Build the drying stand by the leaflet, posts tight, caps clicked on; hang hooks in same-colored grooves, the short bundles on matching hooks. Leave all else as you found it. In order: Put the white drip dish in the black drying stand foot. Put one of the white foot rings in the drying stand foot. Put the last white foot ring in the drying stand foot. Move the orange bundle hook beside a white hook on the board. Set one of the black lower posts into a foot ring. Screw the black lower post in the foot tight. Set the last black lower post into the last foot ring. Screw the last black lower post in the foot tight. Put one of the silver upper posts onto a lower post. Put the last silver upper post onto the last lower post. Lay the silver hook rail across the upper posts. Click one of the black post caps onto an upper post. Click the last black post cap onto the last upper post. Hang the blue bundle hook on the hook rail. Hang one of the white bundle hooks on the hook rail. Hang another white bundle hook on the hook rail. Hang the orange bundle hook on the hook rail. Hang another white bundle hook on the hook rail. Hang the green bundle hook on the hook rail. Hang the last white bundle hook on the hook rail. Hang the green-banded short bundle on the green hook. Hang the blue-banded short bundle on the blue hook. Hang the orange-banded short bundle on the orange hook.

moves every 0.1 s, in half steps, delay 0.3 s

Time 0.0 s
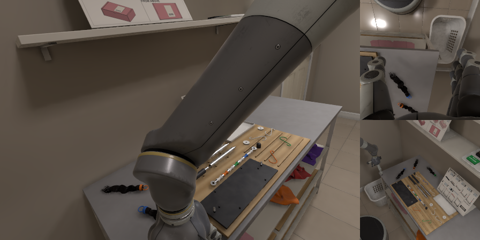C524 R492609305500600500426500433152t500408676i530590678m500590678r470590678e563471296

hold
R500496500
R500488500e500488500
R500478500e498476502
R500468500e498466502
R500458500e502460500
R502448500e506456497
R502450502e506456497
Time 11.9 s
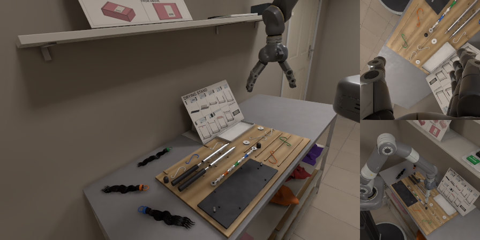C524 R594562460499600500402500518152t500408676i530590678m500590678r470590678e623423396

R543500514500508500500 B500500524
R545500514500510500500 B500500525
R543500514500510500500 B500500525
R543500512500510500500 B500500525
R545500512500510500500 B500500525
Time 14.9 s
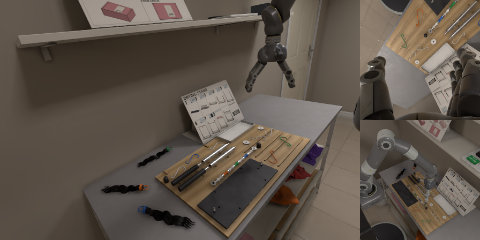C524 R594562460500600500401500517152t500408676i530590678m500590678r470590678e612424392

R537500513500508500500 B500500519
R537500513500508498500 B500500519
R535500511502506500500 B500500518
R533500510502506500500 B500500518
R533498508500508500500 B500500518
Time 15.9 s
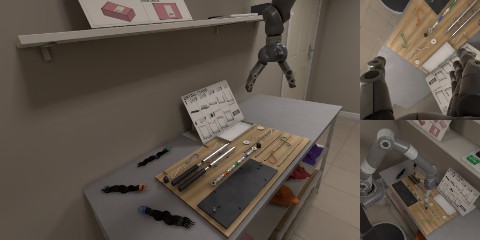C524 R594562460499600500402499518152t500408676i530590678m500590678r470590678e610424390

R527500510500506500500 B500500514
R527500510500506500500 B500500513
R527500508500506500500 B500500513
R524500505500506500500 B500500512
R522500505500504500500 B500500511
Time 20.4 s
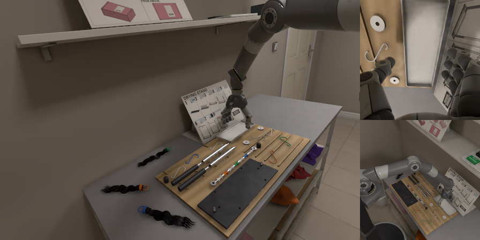C524 R568625499500600500433500574115t500430676i530568678m500568678r470568678e584492426

hold
R500518498
R500538498
R502544498
R500538500
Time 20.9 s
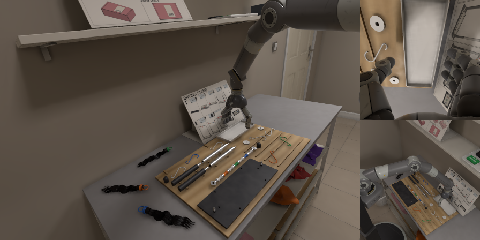C524 R568628499500600500433500574115t500430676i530568678m500568678r470568678e584494426

R500528498
R500518498
hold
R500502500
hold
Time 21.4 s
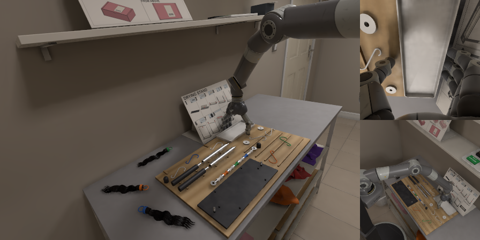C524 R568636499500600500433500574115t500430676i530568678m500568678r470568678e584501427

hold
Rt500509500i500493500m500493500r500493500
Rt500512500i500489500m500489500r500489500
Rt500511500i500489500m500489500r500489500
Rt500507500i500490500m500490500r500490500
Rt500494500i500501500m500501500r500501500
Rt500498500i500499500m500499500r500499500
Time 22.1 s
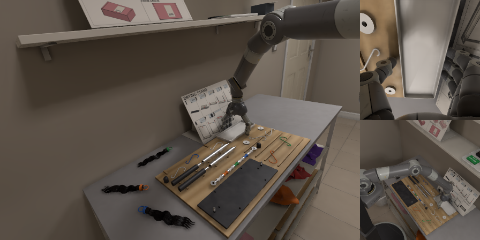C524 R568636499500600500433500574100t500438676i530561678m500561678r470561678e584502427

Rt500504501i500499500m500499500r500499500
Rt500508501i500496500m500496500r500496500
hold
Rt500509500i500492500m500492500r500492500
Ri500492500
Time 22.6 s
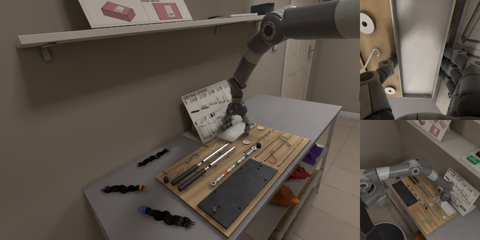C524 R568636499500600500433500574097t500438677i530558678m500558678r470558678e584502427

hold
Rt500510500
R500490498
R501470496
R495458489
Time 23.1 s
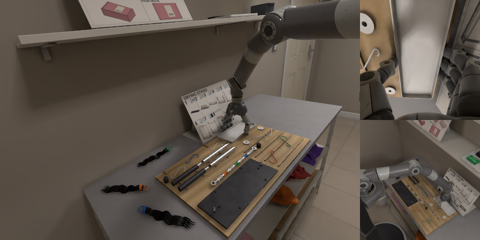C524 R568636499500600500433500574095t500438677i530557678m500557678r470556678e584502427

R491458475
R486468450
R478474420
R472476393
R467476381
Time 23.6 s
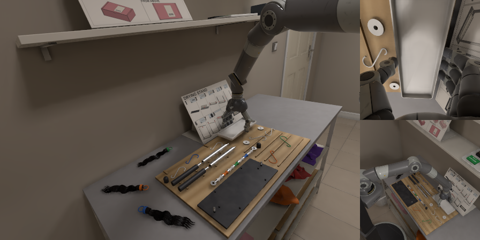C524 R566627493500600500433500574095t500438677i530556678m500556678r470556678e582489424

R468478377
R470482377
R472484375
R474488374e463452445
R474492374
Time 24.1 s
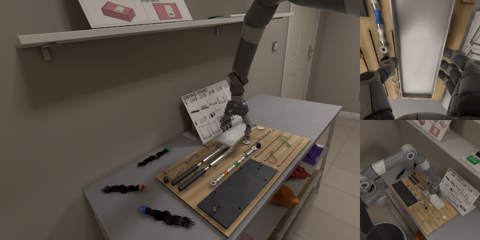C524 R558621461500600501433499574095t500438677i530556678m500556678r470556678e573467412

R472496373
R472502373
R472508375
R470512375
R470516377
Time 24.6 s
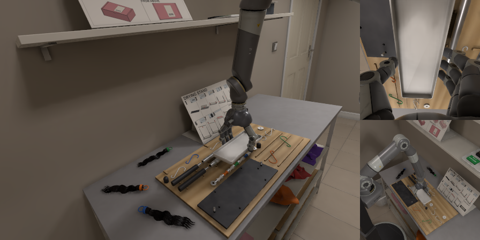C524 R551620429500600501433499574095t500438677i530556678m500556678r470556678e564457397

R474518388
R480520407
R484524435
R492530471
R497524492
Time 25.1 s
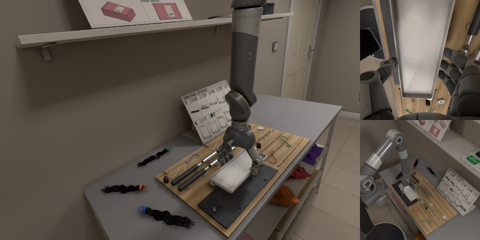C524 R544624396500600500433500574095t500438677i530556678m500556678r470556678e553457384

R500510502
hold
hold
hold
R502500500
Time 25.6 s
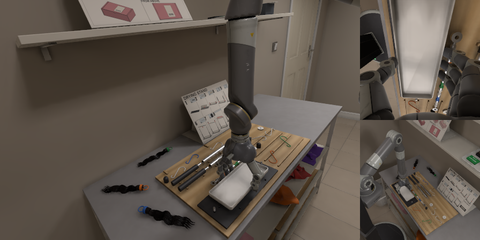C524 R542629390500600500433500574095t500438677i530556678m500556678r470556678e550462385

R502502498
R502504498
R502506498
R502506498500500498500
R500508498
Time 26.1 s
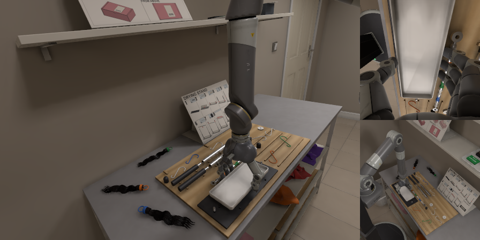C524 R542630390500600500433500574095t500438677i530556678m500556678r470556678e550462385

R500510498
R500510500
R500510502
R500510500
R500508500
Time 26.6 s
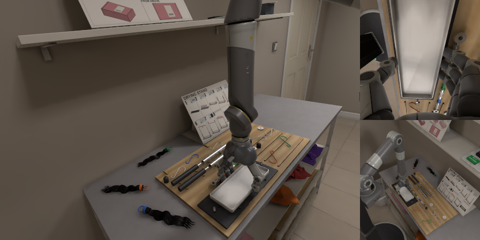C524 R543632390501600500433501574095t500438677i530556678m500556678r470556678e549465385

R500498500
hold
R500500500
hold
hold
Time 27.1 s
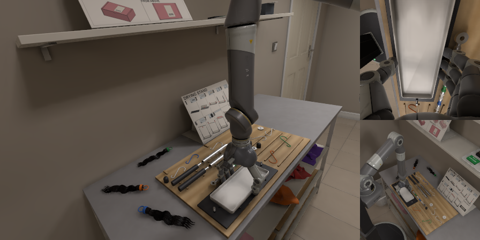C524 R543633390501600500433500574095t500438676i530556678m500556678r470556678e549466386

hold
Rt500508500i500496500m500496500r500495500
Rt500503500i500499500m500499500r500498500
Rt500499500i500501500m500501500r500501500
Rt500498500i500502500m500502500r500502500
Rt500497500i500503500m500503500r500504500
Rt500496500i500505500m500505500r500505500
Rt500492500i500510500m500509500r500509500
Rt500495500m500508500
hold
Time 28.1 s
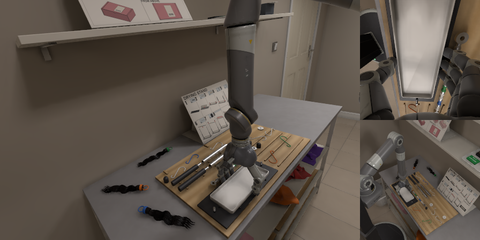C524 R543633390501600500433501574101t500435676i530559678m500559678r470559678e549466386

Rt500500499i500502500
hold
hold
R500498498
R500484498
R500470500
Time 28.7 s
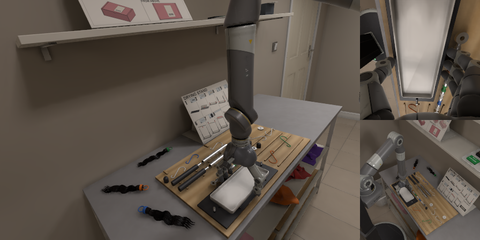C524 R543633390501600500433501574113t500430676i530568678m500567678r470567678e549466386

R500464500
R502468500
R500480502
hold
hold
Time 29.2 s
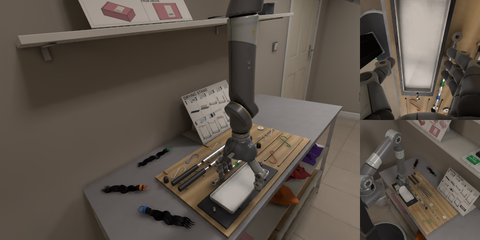C524 R543626390501600500433500574114t500430676i530568678m500567678r470567678e551459382

hold
Rr500501500
Rt500497501i500509499m500504500r500510499
Rt500493502i500529495m500511501r500525496
Rt500484502i500543488m500517501r500539490
Rt500480500i500542483m500516500r500544482
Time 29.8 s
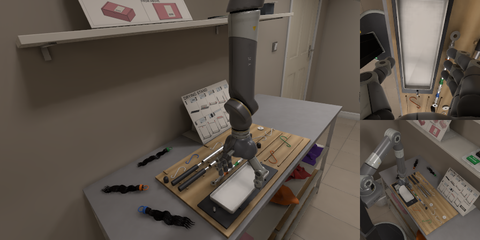C524 R543625390501600500433501574115t500430676i530569678m500568678r470569678e551458382

Rt500485499i500527485m500513499r500534482
hold
Rt500497499i500508494
hold
R502500502t500503500m500495500r500501499
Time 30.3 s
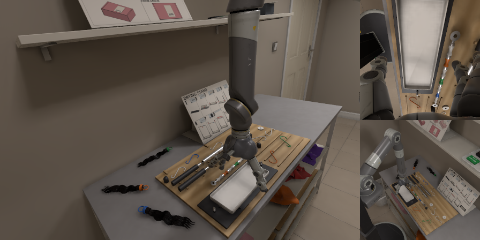C524 R543625390501600500433501574152t500408677i530620660m500591678r470623658e551458382

R514496520t500512500i500501499m500487500
R527490542
R542484566t500510499m500490499
R552482583t500508499m500490499
R558482596t500507499m500489500
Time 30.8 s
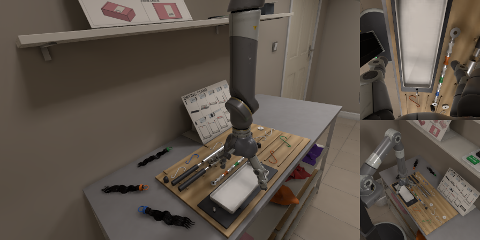C524 R547624396501600500433501574137t500419677i530625657m500578679r470624657e553457385

R561484603t500506499m500488500
R561488607500502502500t500507499m500488500
R560494609t500507500m500488500
R558502609t500508500m500488500
R556506610t500509500m500488500
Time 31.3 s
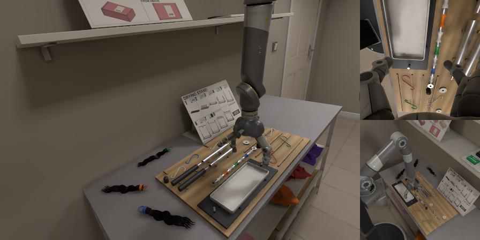C524 R563620424500600500433500574110t500428676i530625657m500562678r470624657e570454401

R556510610t500509500m500488497
R556514610t500509500m500488491
R556516610t500509500m500487485
R556514610t500510500m500488485e541544540
R556514608t500510500m500496493
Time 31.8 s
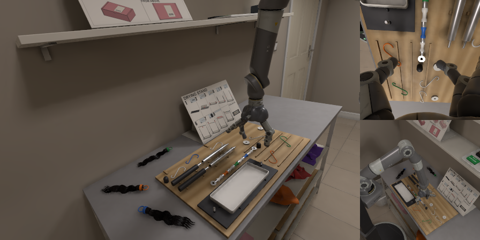C524 R577622451500600499433501574082t500438676i530625657m500544675r470624657e586461416

R558514609t500511495m500497496
R560514609t500512490
R557514606t500512485
R548514593t500511487
R540512576t500506498i500498502m500496499r500499501
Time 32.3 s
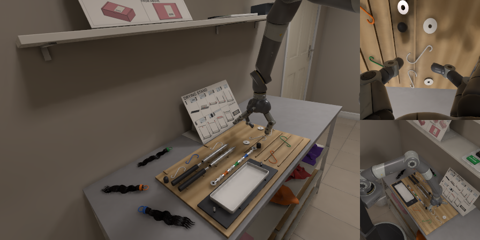C524 R593626482500600499433501574056t500454672i530625657m500533661r470624657e598476426

R531508555t500497504i500499500m500499500r500501500
R522504535t500499500m500501500
R508500517t500501495i500501499
Rt500501498i500501499m500499500r500499501
Rt500501500i500498502m500495498r500497502
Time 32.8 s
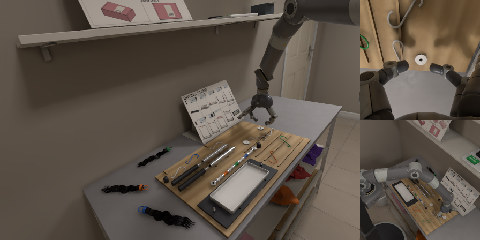C524 R604629501500600499433501574046t500462663i530623658m500532660r470625657e606489432

Rt500500499i500500501m500500501r500500499
R500504500t500502497i500499501m500498500r500500499
R500520500i500501499m500503501r500503498
R500538498
R498544500
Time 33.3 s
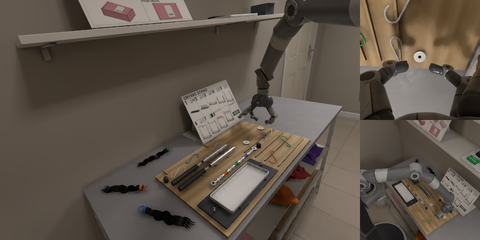C524 R604629502500600500433500574043t500464659i530624657m500530660r470623658e606490432

R498538500
R498526500
R500516500
R500508500
hold
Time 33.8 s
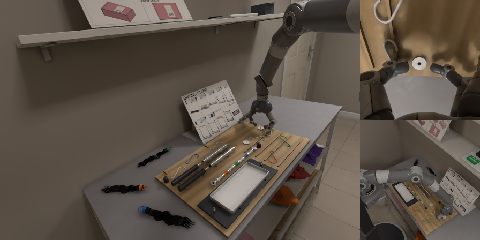C524 R603639501500600500433500574043t500465658i530624657m500532660r470625657e606499433

hold
hold
Rt500510500m500492500
Rt500513500m500488500
Rt500513500m500488500
Rt500500499i500499501m500499499r500499501
